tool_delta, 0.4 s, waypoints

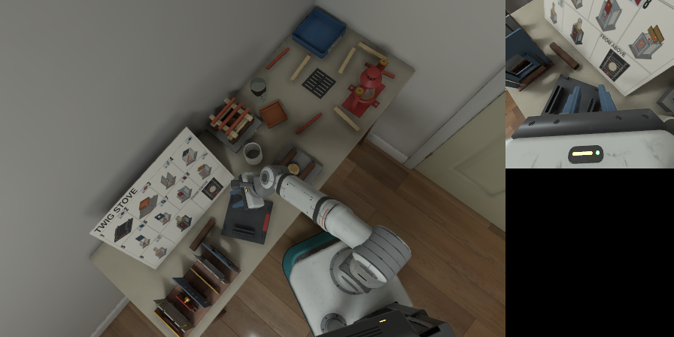R -166 1233 242, -62 78 -11, -20 -2 98, 33. Camera 1340, -8 96 27, 100 9 0

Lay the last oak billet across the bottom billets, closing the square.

R547462563535506464500
